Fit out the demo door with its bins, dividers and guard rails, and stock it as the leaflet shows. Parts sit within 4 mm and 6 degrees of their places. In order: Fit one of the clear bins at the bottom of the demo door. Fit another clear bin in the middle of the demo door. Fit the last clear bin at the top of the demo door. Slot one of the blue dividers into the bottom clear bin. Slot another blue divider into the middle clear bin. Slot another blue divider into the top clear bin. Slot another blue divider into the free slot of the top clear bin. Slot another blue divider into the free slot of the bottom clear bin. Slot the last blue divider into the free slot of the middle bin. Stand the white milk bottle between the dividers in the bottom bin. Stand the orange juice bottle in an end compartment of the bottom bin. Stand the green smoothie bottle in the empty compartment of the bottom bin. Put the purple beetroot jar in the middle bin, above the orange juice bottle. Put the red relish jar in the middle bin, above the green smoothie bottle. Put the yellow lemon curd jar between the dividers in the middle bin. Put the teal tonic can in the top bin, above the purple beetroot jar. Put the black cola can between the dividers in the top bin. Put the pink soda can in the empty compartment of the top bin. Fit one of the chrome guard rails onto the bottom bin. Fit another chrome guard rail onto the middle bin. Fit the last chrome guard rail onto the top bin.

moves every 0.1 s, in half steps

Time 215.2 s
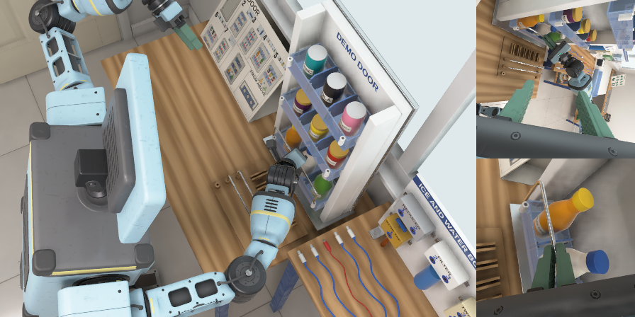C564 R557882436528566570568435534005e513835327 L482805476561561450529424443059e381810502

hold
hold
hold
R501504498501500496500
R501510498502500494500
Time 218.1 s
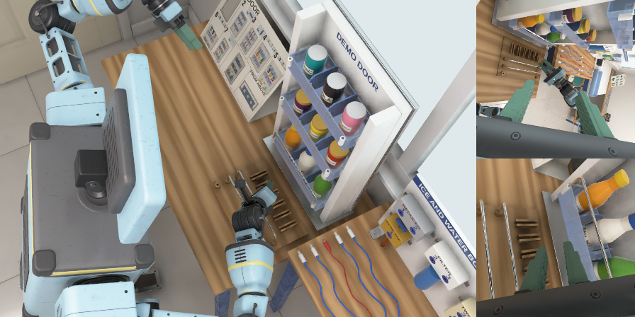C564 R535890411530561573565430531024e512849294 L482805475561561450529423443059e381810502

R430562457499500494500
R434562461499500494500
R444552468
R459540478500500497500
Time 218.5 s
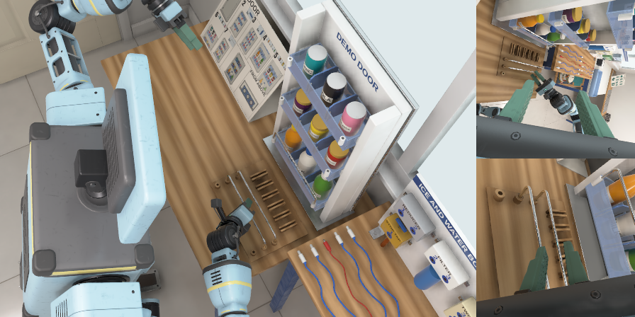C564 R520903401533560573562428532024e504862286 L482805475561561450529423443059e381810502

R479524488
R492508497
hold
L500500500
R502502501
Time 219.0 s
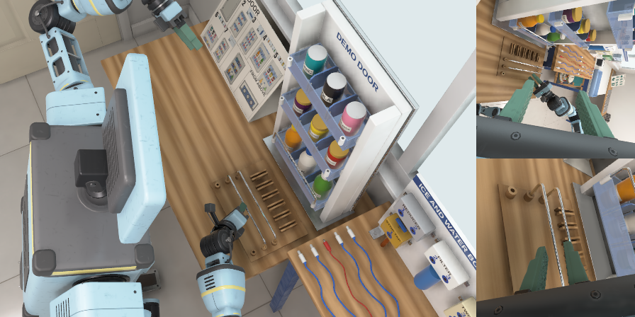C564 R516907399534560573561427532024e502864285 L482805476561561450529423443059e381810502

R504510511
R508520522499500502500
R512524527
R512526530
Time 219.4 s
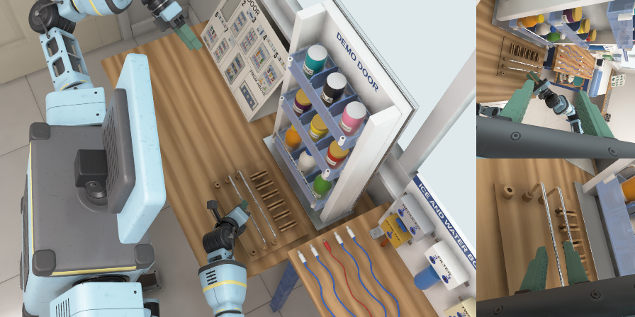C564 R518910403533561572561428532024e502866289 L482805475561561450529423443059e381810502

R510526529
R510520523
R504512514
hold
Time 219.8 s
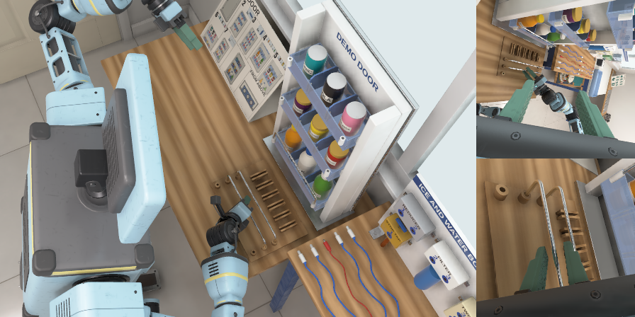C564 R520915408533561572562428532024e501867294 L482805476561561450529423443059e381810502

hold
R500498500500500500476
hold
hold
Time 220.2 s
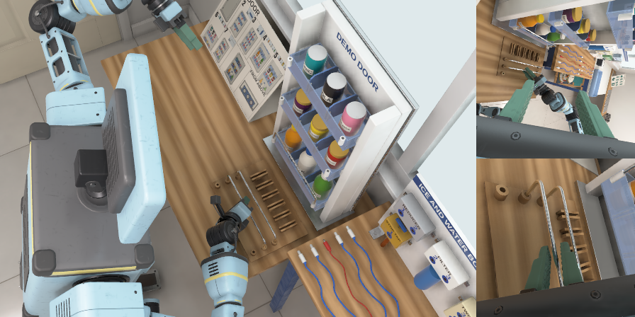C564 R520915408533561572562428532015e501867294 L482805475561561450529423443059e381810502

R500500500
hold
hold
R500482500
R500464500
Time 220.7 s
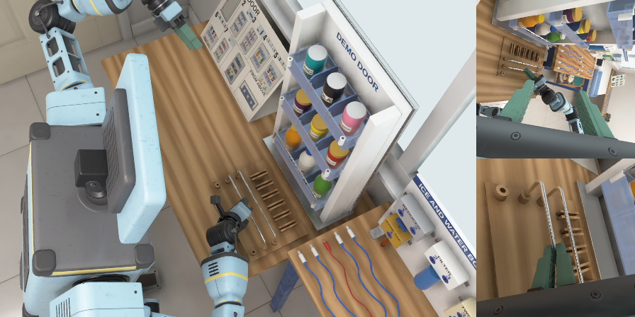C564 R519914408533561572562428532005e502867294 L482805475561561450529423443059e381810502

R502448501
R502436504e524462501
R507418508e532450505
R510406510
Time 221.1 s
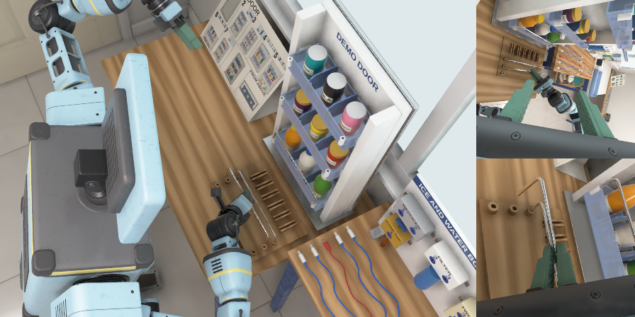C564 R520899409533560572562428532006e507859294 L482805475561561450529423443059e381810502

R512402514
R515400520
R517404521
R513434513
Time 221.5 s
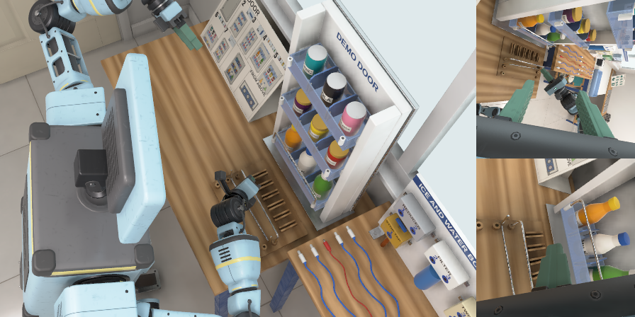C564 R523877413533561572562428532000e513847298 L482805475561561450529423443059e381810502

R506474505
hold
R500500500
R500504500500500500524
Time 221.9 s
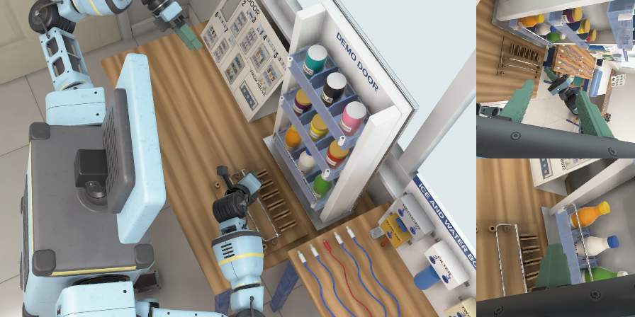C564 R524874414533561572562428532000e514845299 L482805475561561450529423443059e381810502

R501522493499500504500
R504546485498498506500
R506570479497498508500
R507586475497500510500
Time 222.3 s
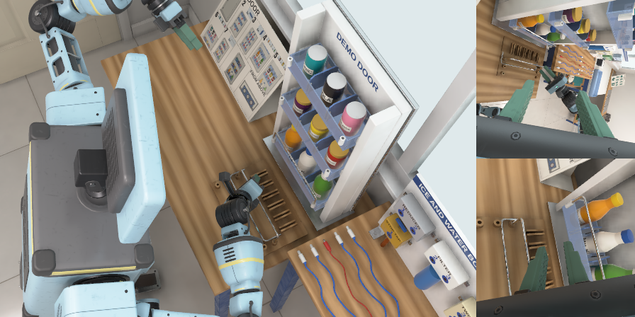C564 R525881412531562572563430533024e513848296 L482805476561561450529423443059e381810502

R507594472494500511500
R507592475494500508500
R508576481496502505500
R506558487498502503500
